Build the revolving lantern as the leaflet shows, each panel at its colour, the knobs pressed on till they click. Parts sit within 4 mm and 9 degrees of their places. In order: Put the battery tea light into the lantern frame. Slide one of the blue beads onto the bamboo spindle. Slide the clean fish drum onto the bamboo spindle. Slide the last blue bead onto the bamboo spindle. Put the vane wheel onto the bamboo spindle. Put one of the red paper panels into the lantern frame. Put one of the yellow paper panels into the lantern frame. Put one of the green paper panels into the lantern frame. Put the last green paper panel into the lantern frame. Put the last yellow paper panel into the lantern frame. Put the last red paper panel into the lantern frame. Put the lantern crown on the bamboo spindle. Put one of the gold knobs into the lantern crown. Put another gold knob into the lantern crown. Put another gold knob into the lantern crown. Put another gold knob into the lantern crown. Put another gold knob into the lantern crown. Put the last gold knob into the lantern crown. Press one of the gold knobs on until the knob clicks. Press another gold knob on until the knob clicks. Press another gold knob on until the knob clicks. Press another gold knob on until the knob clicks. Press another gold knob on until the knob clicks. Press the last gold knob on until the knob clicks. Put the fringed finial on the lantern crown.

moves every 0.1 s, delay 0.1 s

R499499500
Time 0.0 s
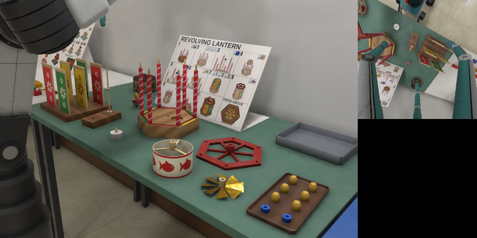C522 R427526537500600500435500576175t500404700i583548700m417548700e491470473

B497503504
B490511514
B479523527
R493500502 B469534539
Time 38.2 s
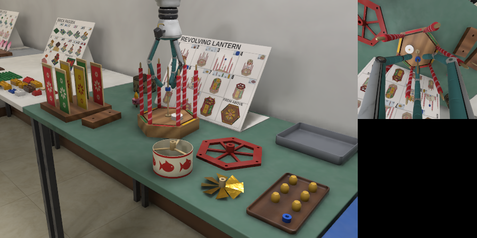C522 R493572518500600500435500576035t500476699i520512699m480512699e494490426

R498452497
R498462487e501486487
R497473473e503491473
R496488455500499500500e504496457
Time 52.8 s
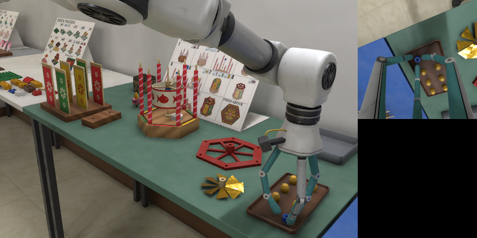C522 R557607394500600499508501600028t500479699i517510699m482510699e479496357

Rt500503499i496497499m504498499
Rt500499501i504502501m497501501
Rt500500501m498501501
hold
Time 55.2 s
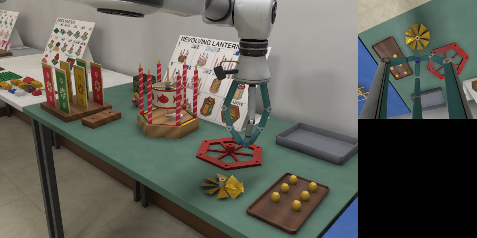C522 R539583434500600499508501600014t500487699i512507699m488507699e482495361

R471471561
R471471561500500500500
R471471561e516497537
R471471560e515494540
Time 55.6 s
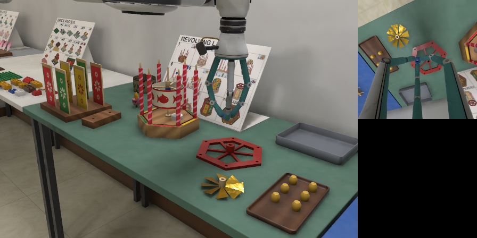C522 R531574454500600500509500600014t500487699i512507699m488507699e487495371

R471470560
R471470560
R470471561
R470472561
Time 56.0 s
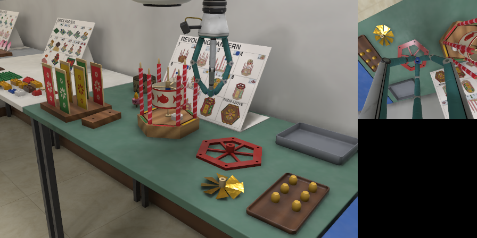C522 R522565474500600500509500600014t500487699i512507699m488507699e492493385

R469473560e507490550
R467474559
R463476558
R459480557501500500500
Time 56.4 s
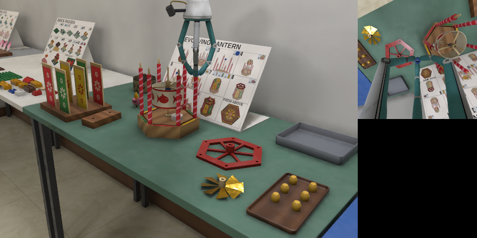C522 R512556494500600500509500600014t500487699i512507699m488507699e495490402

R456485554
R455491550501499500500e496493548
R460496542i494498499m508495497e496497539
R469501531e496497530
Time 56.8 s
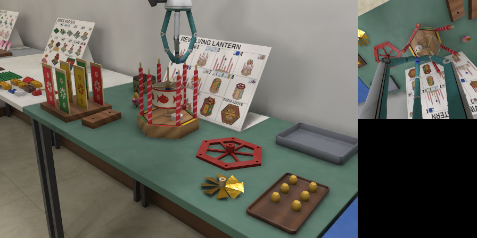C522 R499552512500600500508500600014t500487699i512507699m488507699e495488419

R481503518e498503516
R491502508e499502507
hold
hold
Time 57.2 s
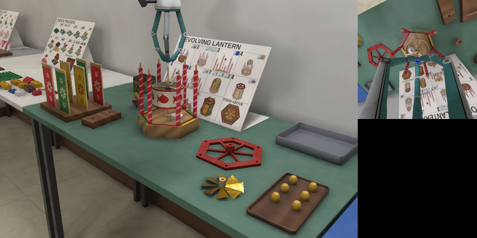C522 R493553519500600500508500600014t500487699i512508699m488507699e494487427

hold
hold
hold
R498498500
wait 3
R498502498
R498506497i494496498m508496497
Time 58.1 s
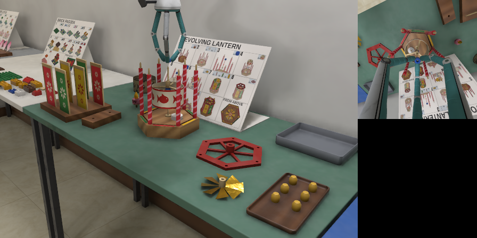C522 R493553519500600500508500600014t500487699i512508699m488507699e494487427

R498509497
R498510499
R498513500
R498518500
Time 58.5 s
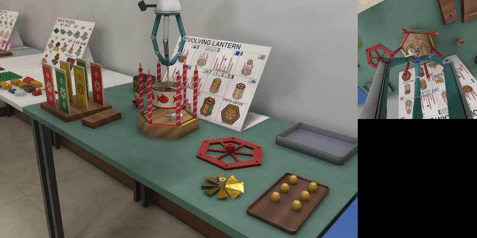C522 R493556518500600501508500600014t500487699i512507699m489507699e494488426

R498524500
R499528499
R499525500
R499518499
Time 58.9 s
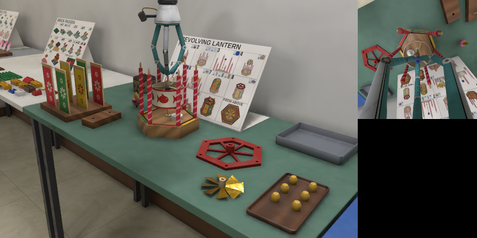C522 R493564518500600500508500600014t500487699i512507699m489507699e495492426

R498510500
hold
hold
hold
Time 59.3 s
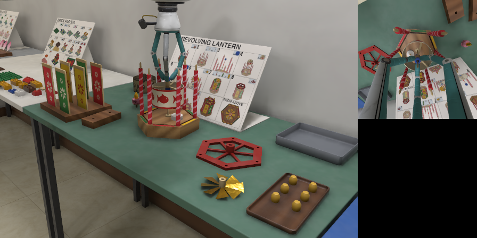C522 R492568518500600500508500600014t500487699i512507699m489507699e495494426

Ri493498498m507495498
hold
R499498499t500502499i497499499m503498499
R499497500t500499500i501499500m501500500
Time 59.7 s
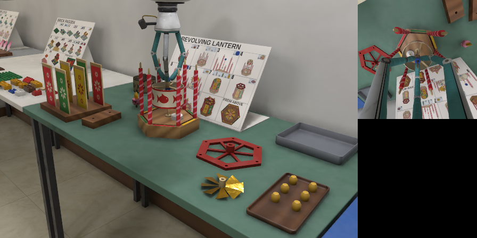C522 R492568518500600500508500600014t500487699i512508699m488507700e495494426

Ri501500500m500501500
Rt500498500i502501500m499501499
Rt500498500i502501500m498501499
Rt500497500i503501500m498501500
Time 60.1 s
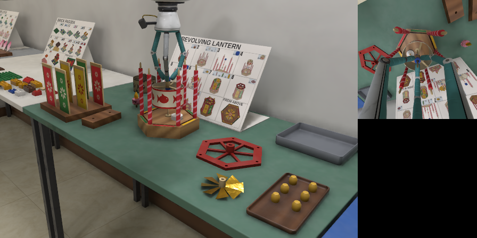C522 R493568518500600500508500600018t500485699i514508700m487508699e495494426

R499496499t500496500i502501500m497502500
R499491499i502501500
R499480499m498501500
R498467500e500486500
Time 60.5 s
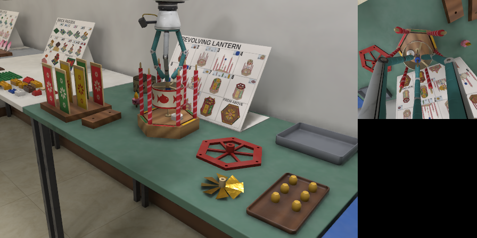C522 R493567518500600500508500600025t500481699i516509700m484510699e495494426

R498454500e499479503
R498444500
R498440500499500500500
R498442499
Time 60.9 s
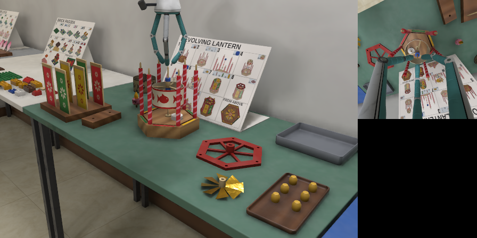C522 R493552518500600501508499600026t500481699i517510700m484510699e494488426

R498452500
R499464500
R498477499
hold
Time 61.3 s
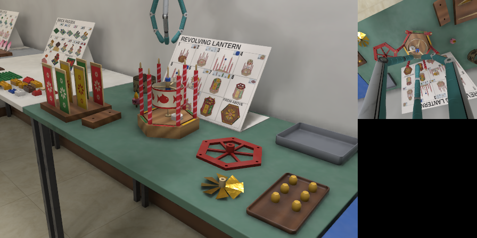C522 R493537518500600500508500600026t500481699i517510700m484510699e494482428

hold
hold
hold
B501505505
B502517518
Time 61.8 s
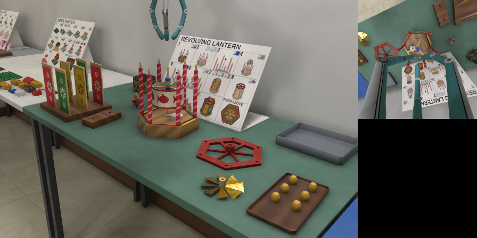C522 R493536518500600500508500600026t500481699i517510700m484510699e493481428

B503533536
B504547550
R490496506 B505553556
B505549552
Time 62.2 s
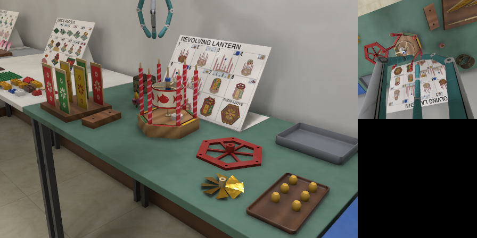C522 R477536536499600500499500600026t500481699i517510700m484510699e484480449

B504536540
B502518522
hold
hold
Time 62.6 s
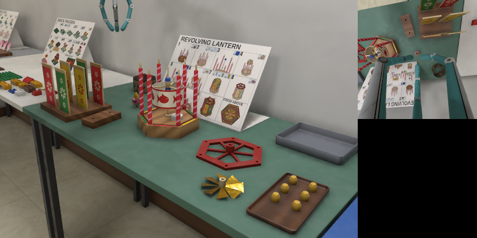C522 R446535563501600499487501599026t500481699i517510700m484510699e468481473

hold
hold
hold
hold
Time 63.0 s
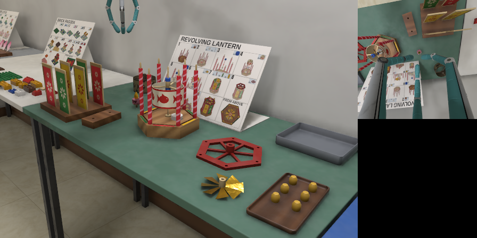C522 R452536559499600500488500599026t500481699i517510700m484510699e470481471

hold
hold
hold
hold
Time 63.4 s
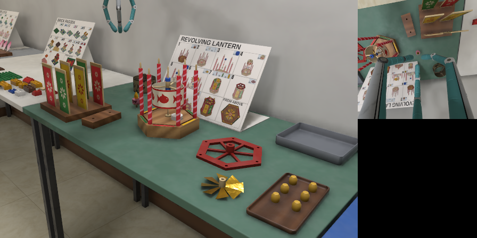C522 R450535561500600500487500599026t500481699i517510700m484510699e469481473

R502500493t500495500i503502500m496502500 B500500500
R505502485t500494500i504503500m495503500
R512506471m496502500
R519510457500499500500i502501500
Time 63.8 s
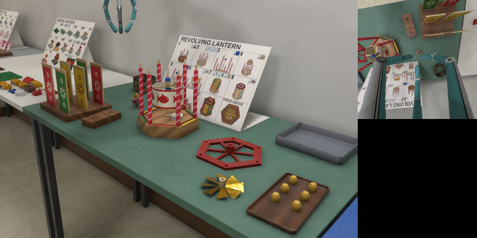C522 R450536560500600500487500599031t500478699i519511700m481511699e469481471

R525513445
R528515439500499500500
R529515437
R529515436500499500500
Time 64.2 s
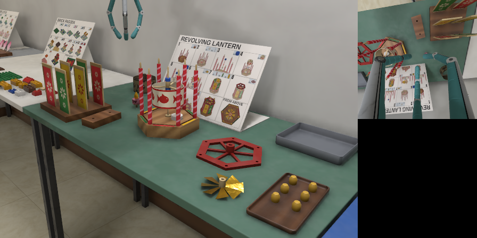C522 R458540544500600500486500599037t500475699i521512700m479512699e475485455

R529515436
R529515435499499500500
R529515436499499500500
R530516436
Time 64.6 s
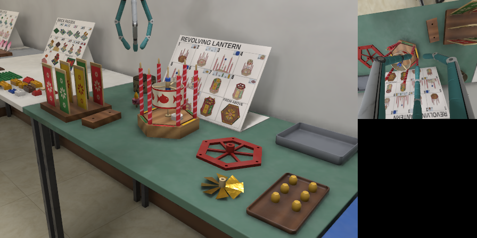C522 R466545525500600501486499599037t500475699i521512700m479512699e477489432

R530518437
R530520437500499500500
R530523439
R532526441
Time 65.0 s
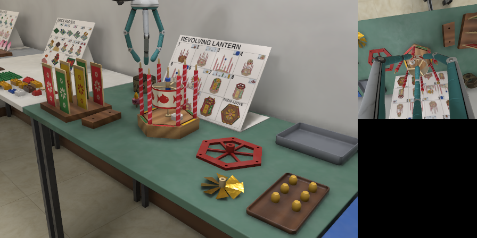C522 R478552502500600500485500599037t500475699i521512700m479512699e473492411

R533529443499501499500e481506450
R534530445e480506454
R535531446e480507459
R535531447500502500500
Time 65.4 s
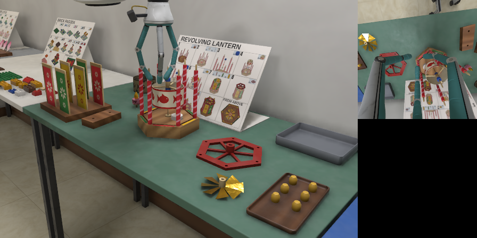C522 R489561483500600500485500599037t500475699i521512700m479512699e467494393

R536532446
R535533446
R536533446500501499500
R536532446500502499500e486501480
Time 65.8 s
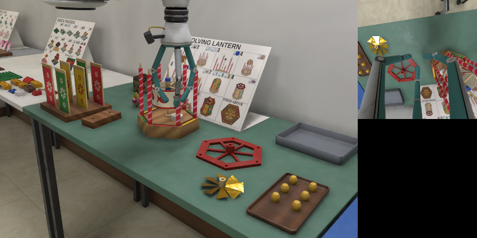C522 R500572465499600500486500599037t500475699i521512700m479512699e460494382

R536532447e489502485
R536532447e490502487
R535533447500501499500e493501491
R535533447500501499500e496501495
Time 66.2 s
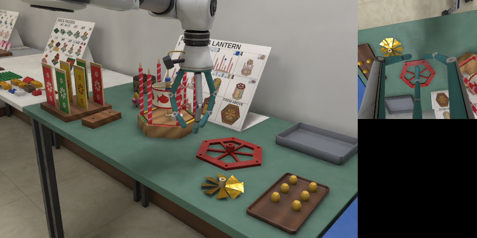C522 R511582450499600500488500599037t500475699i521512700m479512699e456495376

R533533450500502499500e500501500
R530532454e502503503
R523527465
R515519476
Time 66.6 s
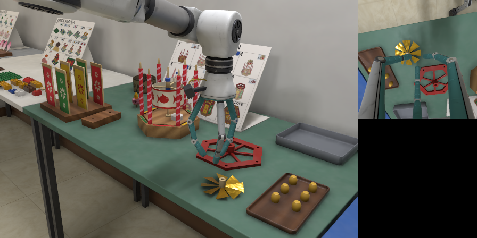C522 R522593433499600500489500599037t500475699i521512700m479512699e454495375

R508510488
hold
hold
hold
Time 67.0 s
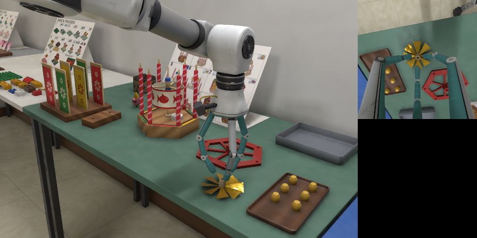C522 R528600425500600500490500599037t500475699i521512700m479512699e455495375

hold
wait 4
R497506500t500504500i495497500m504498500e506496507
R497513501e507496509
R497516501t500504500m504498500e508498510
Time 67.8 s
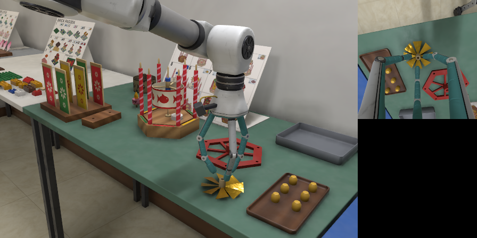C522 R528600425500600500490500599037t500475699i521512700m479512699e455495375

R497515501i497498499
R498508500t500505499i493496498m507496498
Rt500501500i498499500m501499500
R499500500t500504499i495497499m505497499
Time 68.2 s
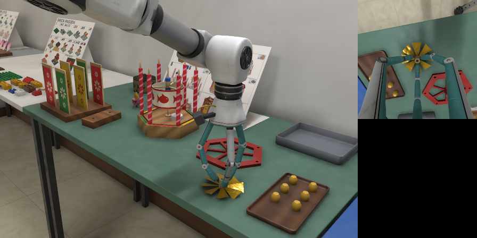C522 R527606425500600500490500599026t500480699i515509699m483510699e457494377

Rt500499501i504502501m497501501
hold
hold
Rt500505500i497498500m503498500
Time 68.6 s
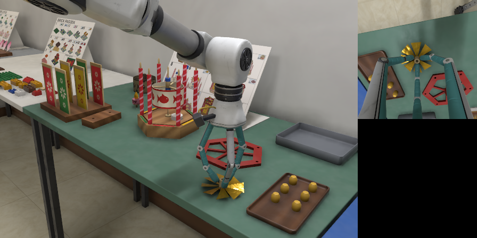C522 R528606425500600500490500599022t500482699i514508699m485508699e457494377

Ri496498500m504498500
Ri496498500
Rt500503499i496498499m504498499
R498495500t500506498i493496498m507496498
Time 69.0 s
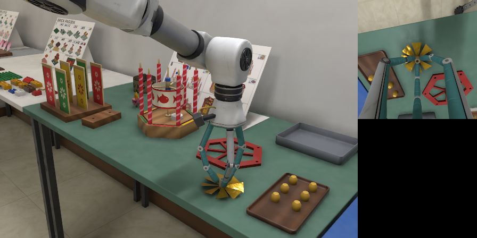C522 R528606425500600500490500599015t500486699i512507699m488507699e457494377

R498489500
R496480504
R494471511
R491463521
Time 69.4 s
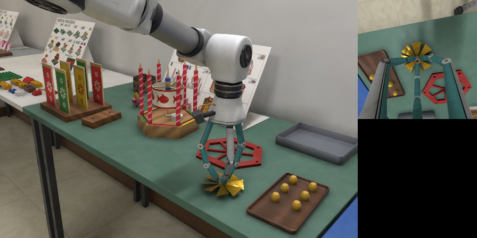C522 R527604425500600500490500599013t500488699i511506699m489506699e456494377

R487456531
R484453539e504501505
R481451544e507502509
R480451547e509502512
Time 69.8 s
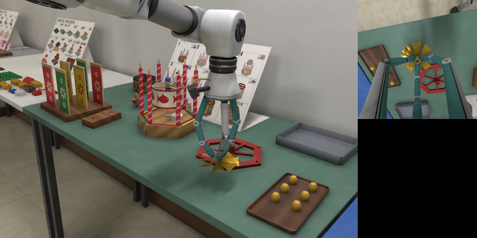C522 R524591434500600500490500599013t500488699i511506699m489506699e455493376

R480452548e511501515
R480452549
R480453548
R480453549
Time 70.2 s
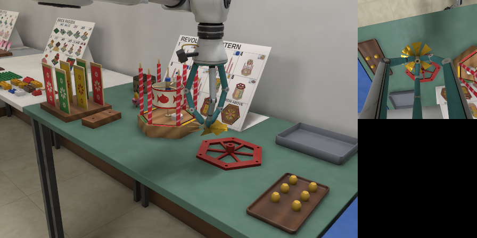C522 R518576450501600500490500599013t500488699i511506699m489506699e458493379

R480453549500501501500
R480454549
R479455550
R478458551500500500500
